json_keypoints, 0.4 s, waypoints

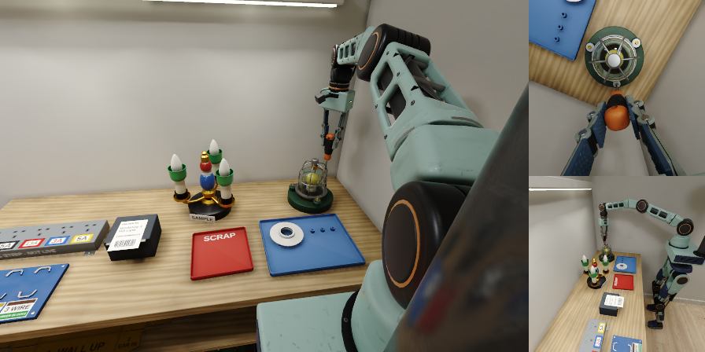R 708 -173 234, 2 -1 -100, 75 66 1, 31. Base. Camera -87 187 580, 85 -13 -51, -14 -99 2
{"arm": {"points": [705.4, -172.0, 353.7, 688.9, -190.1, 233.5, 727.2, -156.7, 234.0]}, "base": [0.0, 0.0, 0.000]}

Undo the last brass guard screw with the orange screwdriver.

{"arm": {"points": [705.4, -172.6, 361.7, 700.4, -180.2, 241.7, 715.4, -166.9, 241.9]}, "base": [0.0, 0.1, 0.000]}
